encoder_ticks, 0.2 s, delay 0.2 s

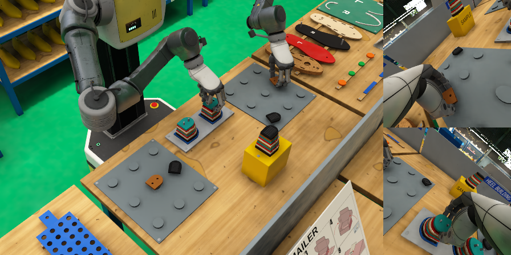R joints 66 46 -67 137 42 -101 96, 542 -72 881, 0 0 -100, 100 0 0, 38, tips 14 23 134, 26 77 135, 7 76 135, -11 46 60. L joints 71 76 -89 126 44 -45 64, 603 237 823, 0 0 -100, -92 39 0, 36, tips 14 -24 134, 25 -75 135, 6 -76 135, -11 -44 64. Torso joints 602. Base. Camera 1171 -839 1837, -46 49 -74, 73 68 0
2793,2567,1286,3605,2521,894,3139,38,14,23,134,26,77,135,7,76,135,-11,46,60,2851,2909,1039,3484,2544,1533,2779,36,14,-24,134,25,-75,135,6,-76,135,-11,-44,64,602,0,0,2048

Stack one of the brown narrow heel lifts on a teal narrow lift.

2788,2565,1279,3602,2510,898,3139,40,14,22,134,26,78,135,7,77,135,-11,45,61,2851,2909,1039,3484,2544,1533,2779,21,16,-45,129,24,-65,133,6,-66,131,-11,-45,61,602,0,0,2048
